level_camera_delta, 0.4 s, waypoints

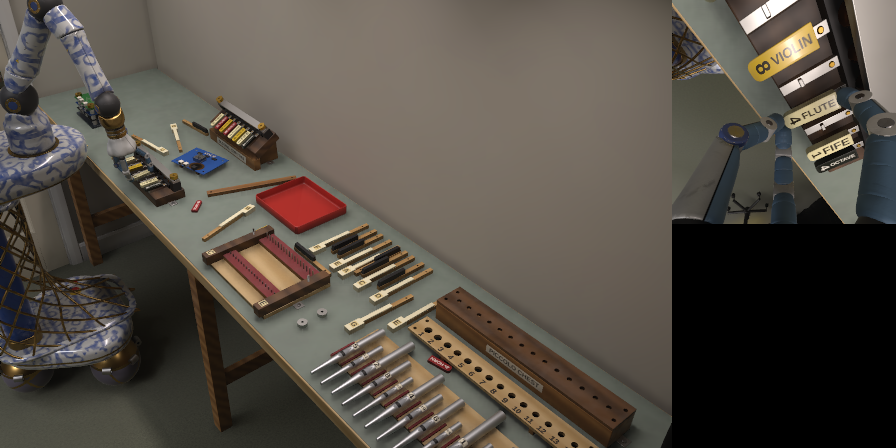R -672 1099 1878, 10 100 2, 93 -8 -37, 39, tips 0 -8 148, 56 33 148, -8 4 148. Base. Camera 1153, -1 57 82, 100 2 0

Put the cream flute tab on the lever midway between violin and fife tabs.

R500500500500500500515t500489499i505503500m493504500 B500500500
